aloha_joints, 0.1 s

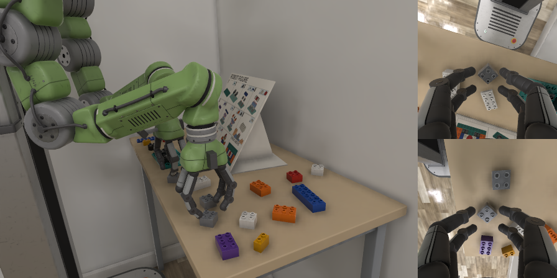R joints 30 -35 34 108 128 137 97, 286 -317 46, 0 0 -100, 100 2 0, 40, tips 19 -28 147, 18 28 147, -18 28 147, -18 -28 147. L joints -55 -2 6 109 120 148 100, 274 -75 47, 0 1 -100, -26 96 1, 40, tips 19 28 147, 18 -28 147, -18 -28 146, -18 28 146. Torso joints 723. Base. Camera 113 -812 363, 34 89 -31, 92 -38 -8
[-0.955, -0.042, 0.100, 1.904, 2.087, 2.585, 1.740, 0.32, 0.019, 0.028, 0.147, 0.018, -0.028, 0.147, -0.018, -0.028, 0.146, -0.018, 0.028, 0.146, 0.527, -0.616, 0.597, 1.888, 2.243, 2.386, 1.692, 0.32, 0.019, -0.028, 0.147, 0.018, 0.028, 0.147, -0.018, 0.028, 0.147, -0.018, -0.028, 0.147, 0.723, 0.000, 0.000, 0.000]

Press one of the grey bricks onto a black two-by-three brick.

[-0.951, -0.043, 0.096, 1.909, 2.101, 2.571, 1.747, 0.31, 0.019, 0.027, 0.146, 0.018, -0.028, 0.147, -0.018, -0.027, 0.146, -0.018, 0.028, 0.146, 0.527, -0.616, 0.596, 1.889, 2.243, 2.384, 1.693, 0.31, 0.019, -0.027, 0.147, 0.018, 0.028, 0.147, -0.018, 0.028, 0.147, -0.018, -0.028, 0.147, 0.723, 0.000, 0.000, 0.000]
